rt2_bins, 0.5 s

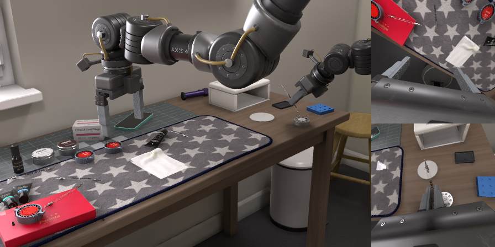R 373 -374 83, 65 -17 -74, -26 -97 0, 6. L 594 218 183, 0 0 -100, 0 -100 0, 110. Camera -16 957 546, 48 -80 -37, -86 -50 -4

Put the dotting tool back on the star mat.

0 121 136 131 128 128 128 255 128 128 128 128 128 128 0
